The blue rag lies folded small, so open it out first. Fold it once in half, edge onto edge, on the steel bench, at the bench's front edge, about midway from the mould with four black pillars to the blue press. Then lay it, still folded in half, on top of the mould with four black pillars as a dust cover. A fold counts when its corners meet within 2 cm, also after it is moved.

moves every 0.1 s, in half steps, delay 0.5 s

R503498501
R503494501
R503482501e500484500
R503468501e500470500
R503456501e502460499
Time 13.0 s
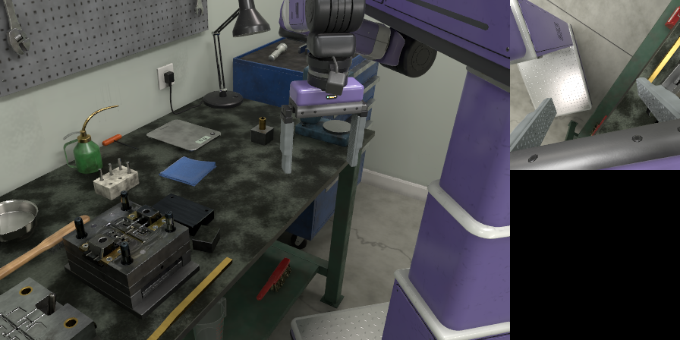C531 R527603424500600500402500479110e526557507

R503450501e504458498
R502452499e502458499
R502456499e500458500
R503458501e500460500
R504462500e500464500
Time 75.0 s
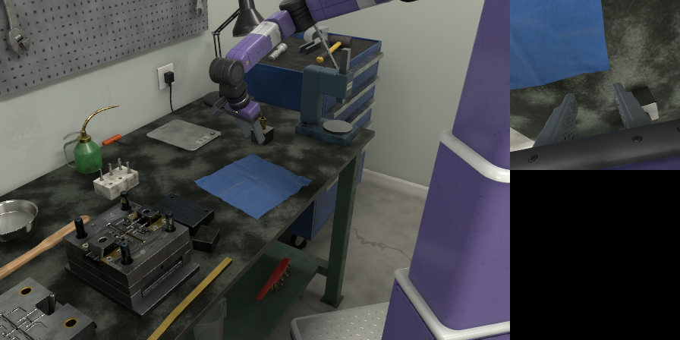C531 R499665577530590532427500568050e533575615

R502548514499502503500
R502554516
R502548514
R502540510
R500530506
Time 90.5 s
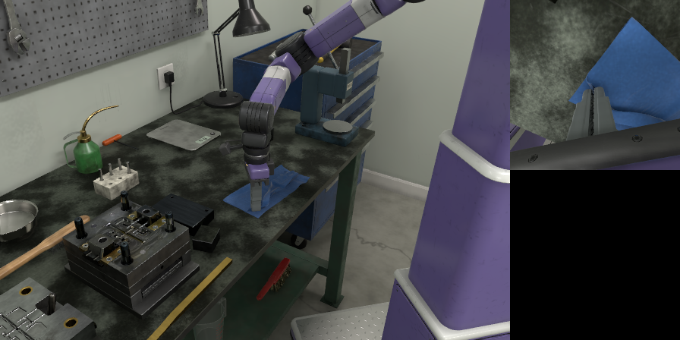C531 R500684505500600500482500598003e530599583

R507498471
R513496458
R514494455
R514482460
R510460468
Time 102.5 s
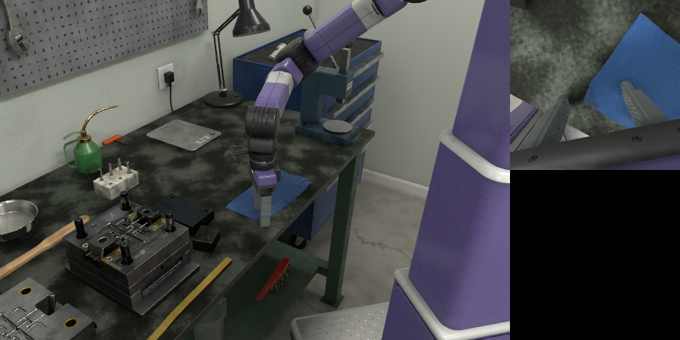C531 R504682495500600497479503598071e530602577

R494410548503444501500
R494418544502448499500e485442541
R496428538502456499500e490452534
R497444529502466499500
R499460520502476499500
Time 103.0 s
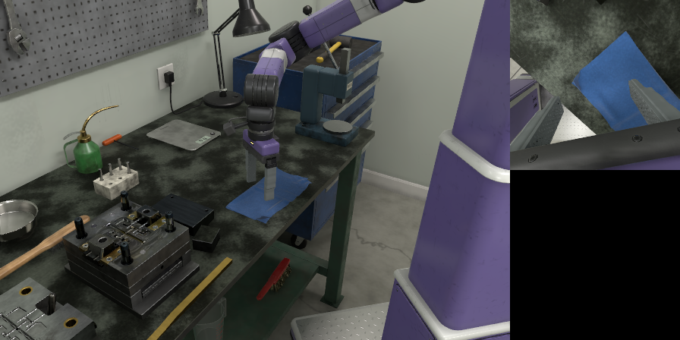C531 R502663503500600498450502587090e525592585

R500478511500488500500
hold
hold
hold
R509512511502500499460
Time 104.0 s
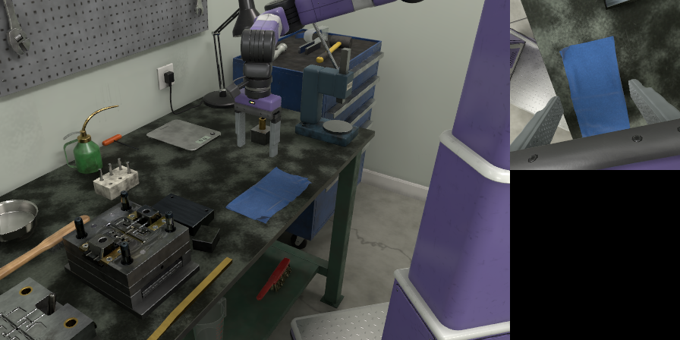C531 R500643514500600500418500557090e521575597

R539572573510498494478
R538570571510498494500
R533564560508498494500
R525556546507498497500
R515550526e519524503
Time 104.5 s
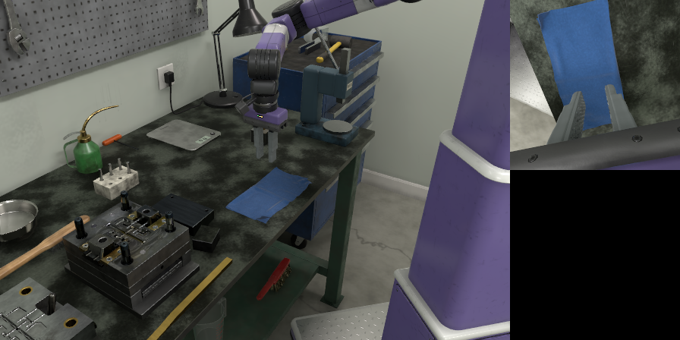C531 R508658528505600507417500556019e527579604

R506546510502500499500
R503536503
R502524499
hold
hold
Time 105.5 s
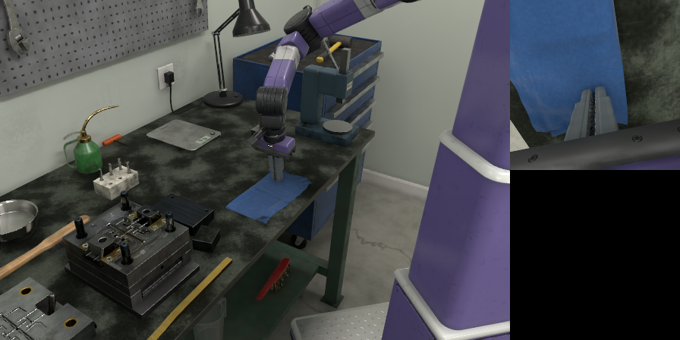C531 R516684545510598515416500554005e538589610

R489498509500500500497
R489498509
R487496510
R487496510500500500507
R489498509
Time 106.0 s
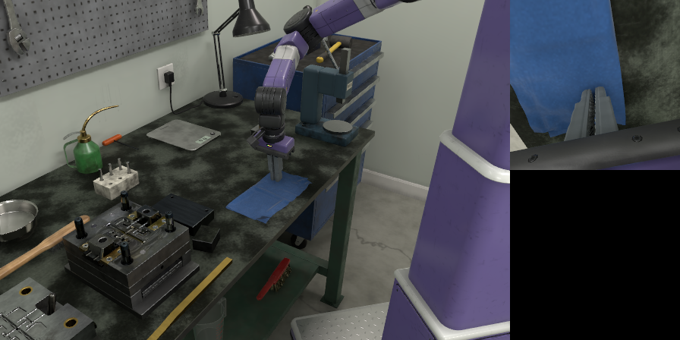C531 R515684546510598515416500554005e537588611

R489498509
hold
hold
hold
hold
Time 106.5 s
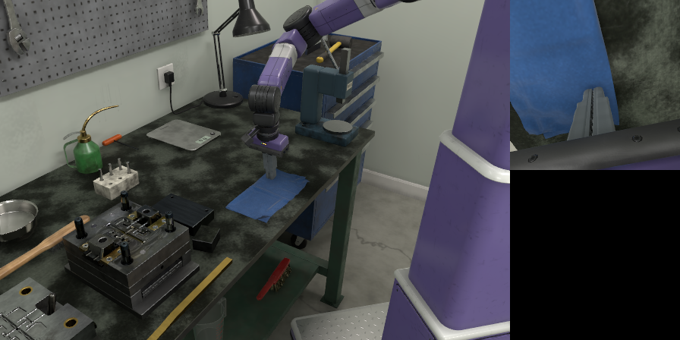C531 R512684548510598515416500554004e537587611

hold
R503488501
R503478501
R500474500
R502476499
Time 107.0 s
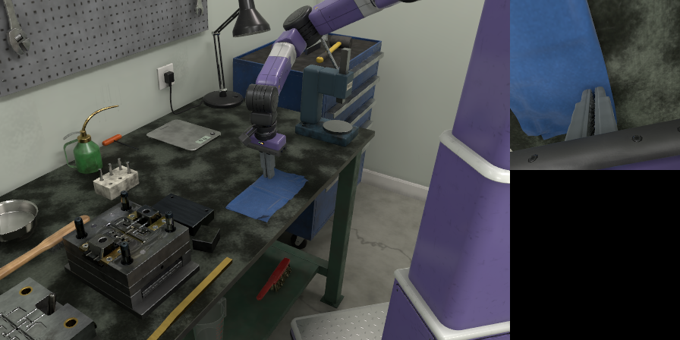C531 R510684549510598515416500554004e537587612

R502484499
hold
hold
hold
R520494507504496500540
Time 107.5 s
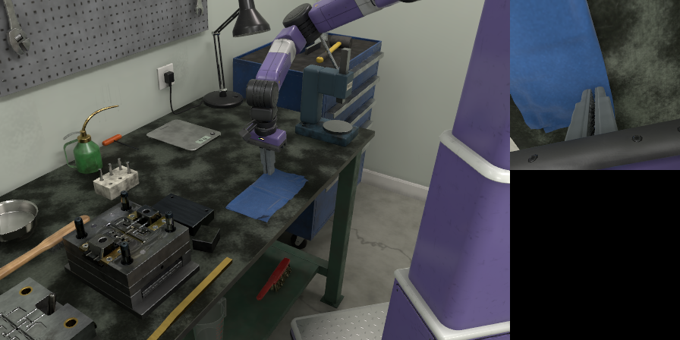C531 R510680549510598515416500554004e537585613

R542488513508492499540
R562482518513488495540
R572480522517484493540
R562494520515486494540
R542510513509490496526
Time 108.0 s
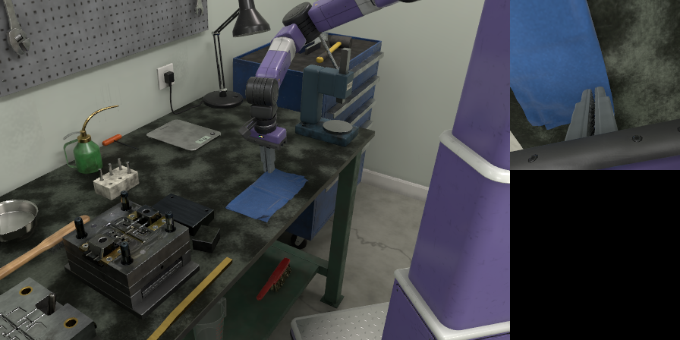C531 R511679549510598515416500554004e536584613

R524526505
R509532501
R502530499
R502522499e508518494
R502510499
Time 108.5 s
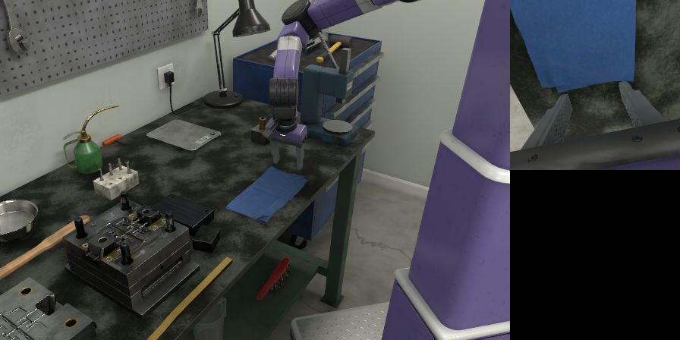C531 R526677555511595528410498543072e536582614

hold
hold
R500502500
R500502500500500500500
hold
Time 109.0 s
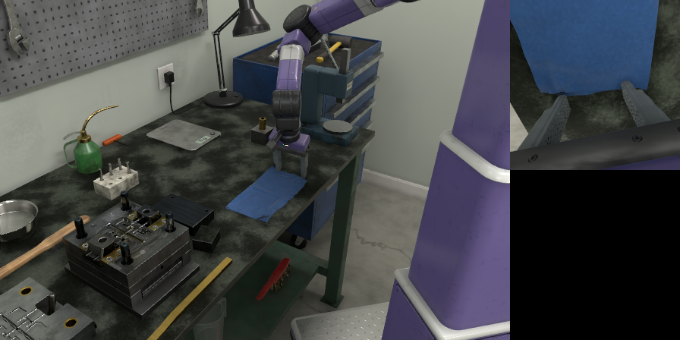C531 R528684555511595529409498542071e537586612

hold
R494502507501504502520
R488502512500508500500
R490502508500508500500
R497502503
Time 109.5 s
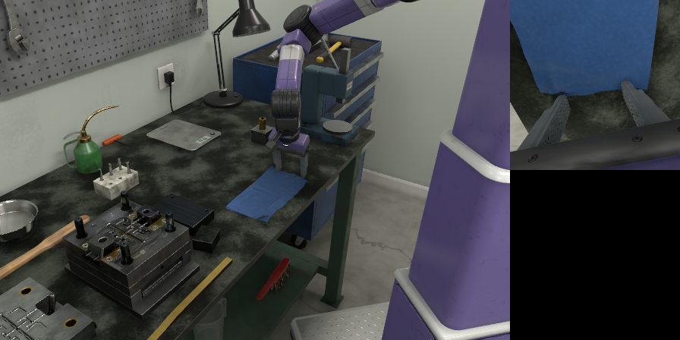C531 R528684555512595529409499542071e537586612

hold
hold
R500480500
R499460498502496499500
R497452488497484499500
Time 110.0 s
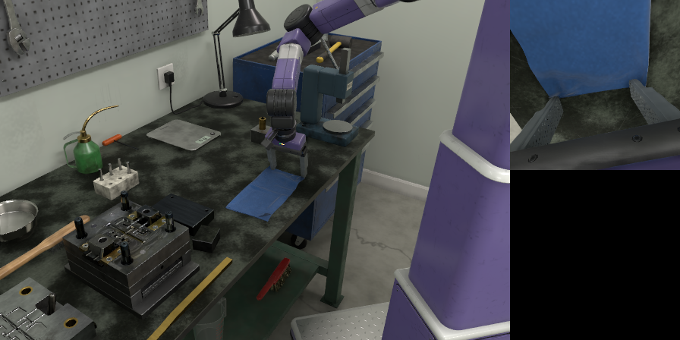C531 R526684556514595528411499546091e538586613

R496456476491468499500
R493460462488452498500
R491460452488440496500
R489460446485436495500
R489460446485436495500
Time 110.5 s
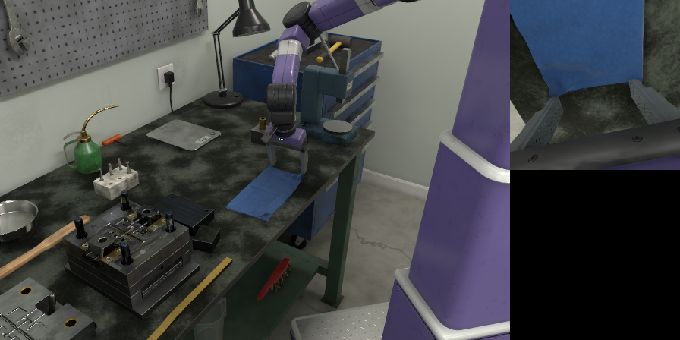C531 R526679556513595529410499543091e537584613

R490460446485434495500
R490460446485434495500
R491462447485434495500e479464485
R491462447485436495500e481466486
R492462449485440495500e483468485
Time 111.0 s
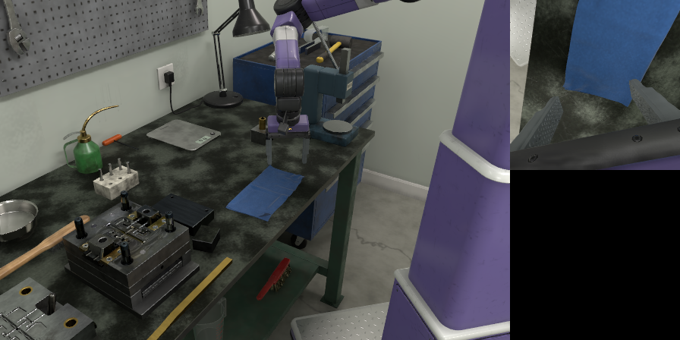C531 R523668544503598521400504493091e529574611

R494466455488444496500
R496472465490456498500
R498480475492470497500
R499490487495484498500
R502496495
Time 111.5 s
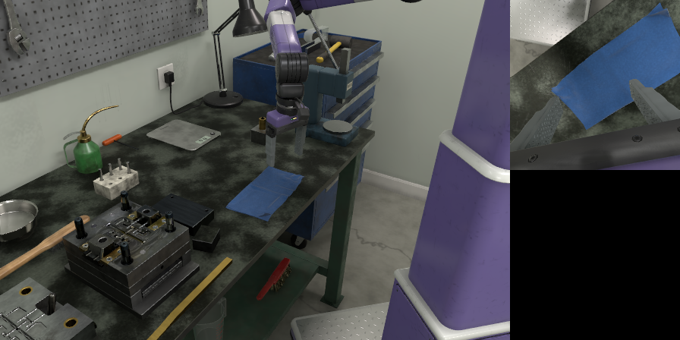C531 R520658530498600507423503436091e522563606

hold
hold
R495508493501490502460
R487518484501476502460
R479530474500462500460
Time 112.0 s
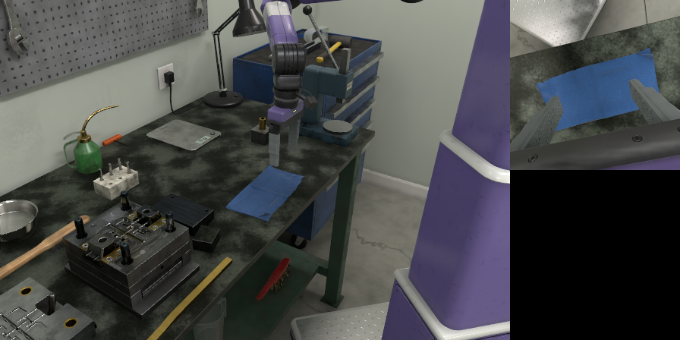C531 R518653522500600500446500416091e519557603

R472538468500452500460
R468544464500444500460
R464548461500440500460
R464550461500438500470
R467548462501440502500
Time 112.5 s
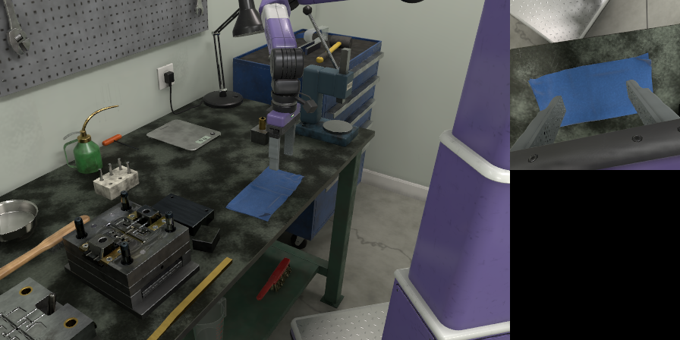C531 R516656520499600500457499410073e518558601

R474546468501448502500
R480542473500460500500
R492542480498478501500
R500542485
R506532482
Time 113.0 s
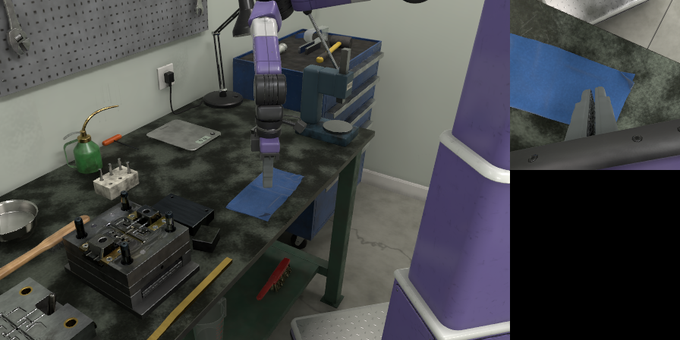C531 R506671509500600500516500401004e511561583

R509518479
R509510481
R508508484
R504504490
R503500497
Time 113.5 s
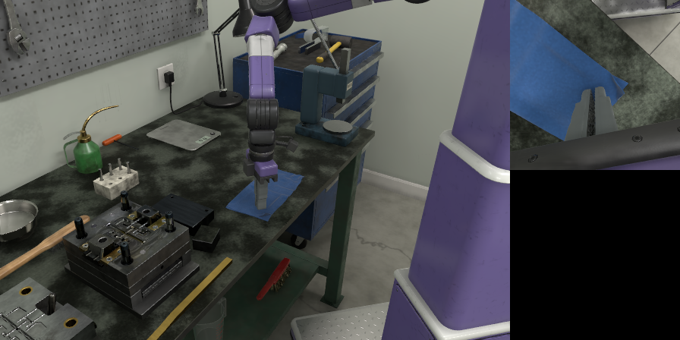C531 R503683503500600500534500406004e511568574

hold
hold
R506500493500498500518
R509500485
R508500488
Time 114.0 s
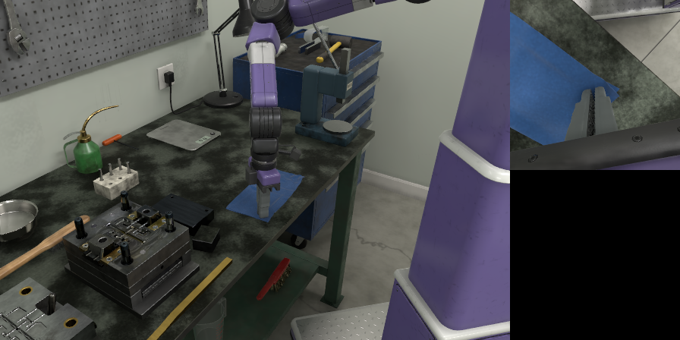C531 R504685499500600500534500406004e511570571

hold
hold
R504490494
R508484488
R509488479
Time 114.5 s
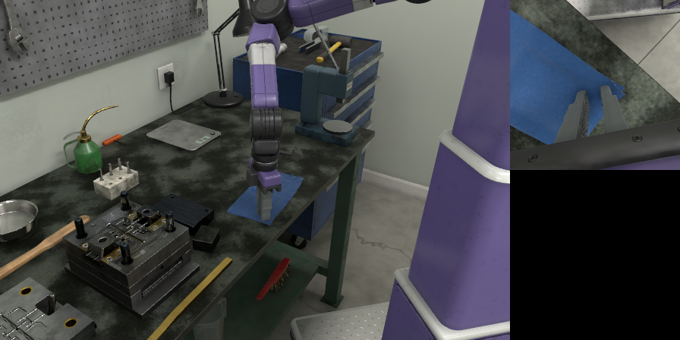C531 R505685498500600500535500406022e511570570

R509496475
R508506482
R506512493
R503510501
hold
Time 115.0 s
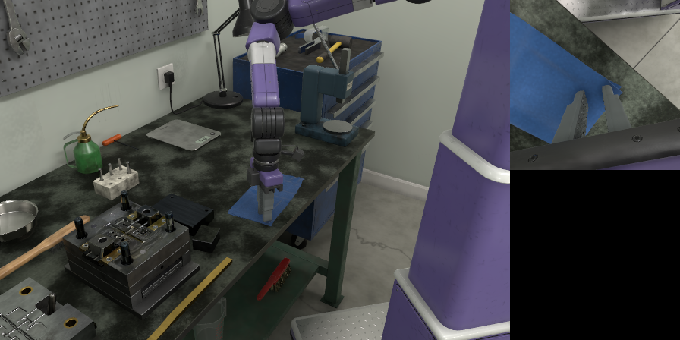C531 R506683496500600500535500406022e511569568

hold
R503500501500500500490
R503500501500500500490
R502502499500500500490
hold
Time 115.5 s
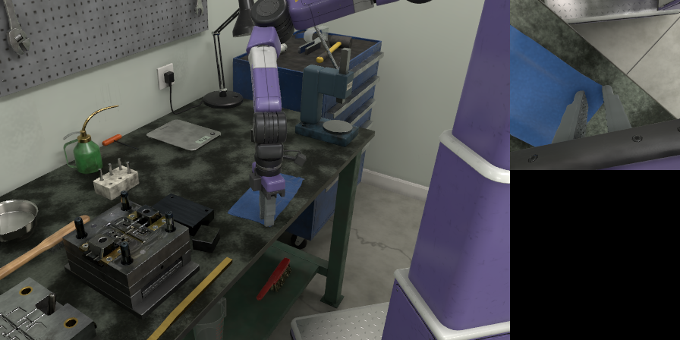C531 R507685492500600500535500406022e511571565

hold
hold
hold
R501500502501500502494
R501500502501500502494
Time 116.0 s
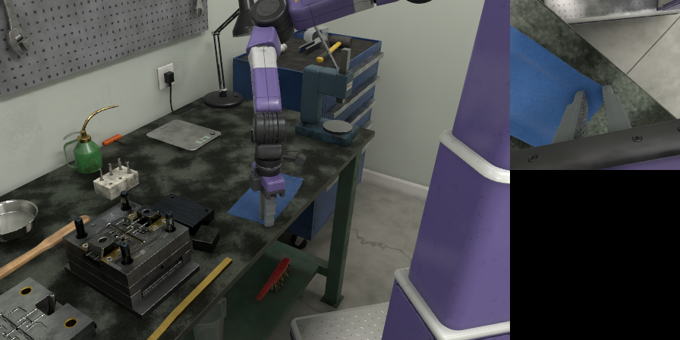C531 R507685492500600500535500406022e511571565

R503502501500500500494
R503502501500500500495
hold
hold
hold
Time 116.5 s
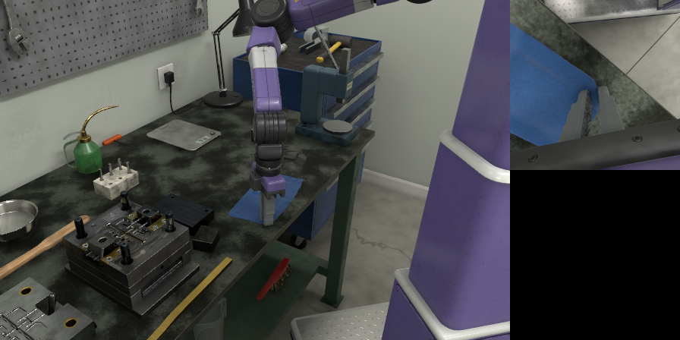C531 R507685492499600500535500406010e511571565

hold
hold
R502498499
hold
hold
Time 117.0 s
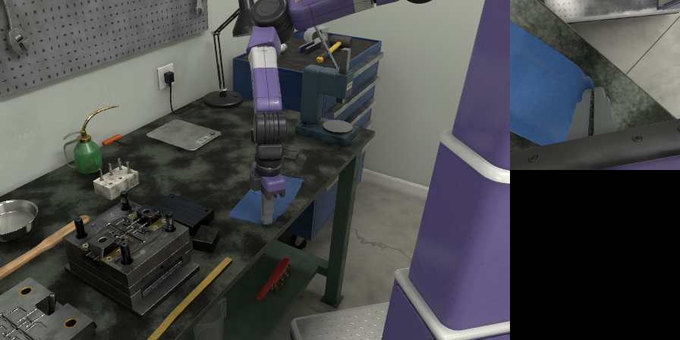C531 R507685492499600500535500406002e511571565

hold
hold
hold
hold
hold
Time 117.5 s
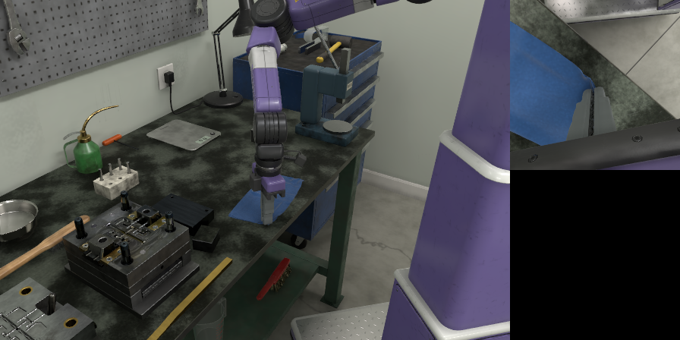C531 R507685492499600500535500406002e511571564

hold
R502498499500500500520
hold
hold
hold
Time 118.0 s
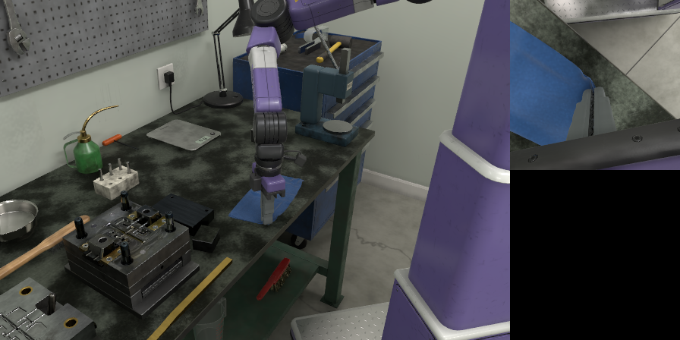C531 R507685492499600500535500406002e511571564

hold
hold
hold
hold
hold
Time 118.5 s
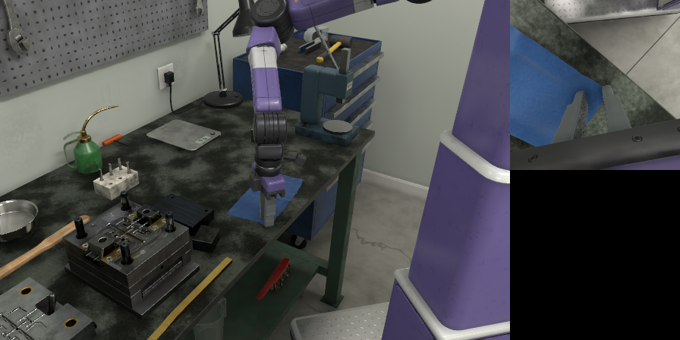C531 R507685492500600500535500406022e511571564

hold
hold
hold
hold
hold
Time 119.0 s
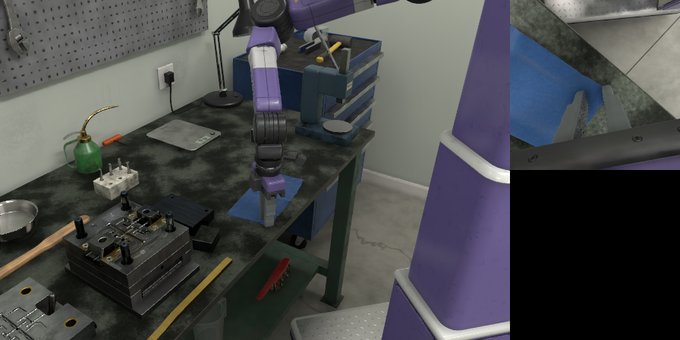C531 R507685492500600500535500406022e511571564

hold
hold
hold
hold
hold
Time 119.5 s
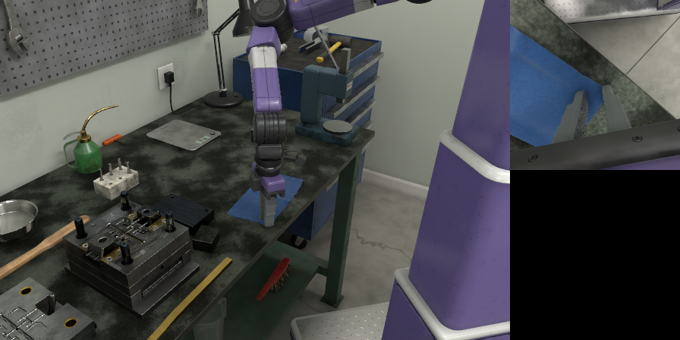C531 R507685492500600500535500406022e511571564

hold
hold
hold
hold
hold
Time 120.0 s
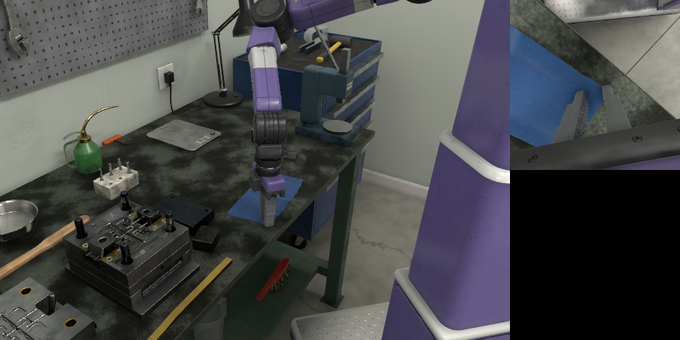C531 R507685492500600500535500406022e511571564

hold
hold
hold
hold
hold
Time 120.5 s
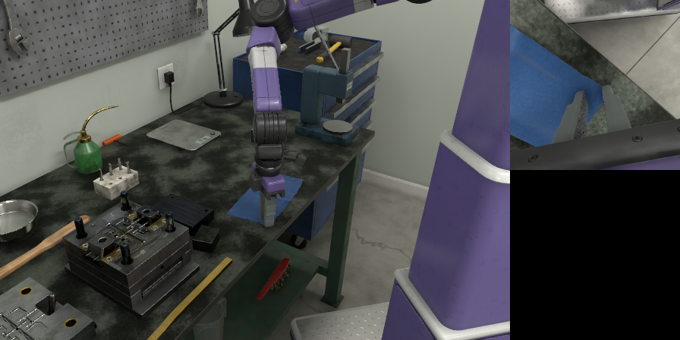C531 R507685492500600500535500406022e511571564

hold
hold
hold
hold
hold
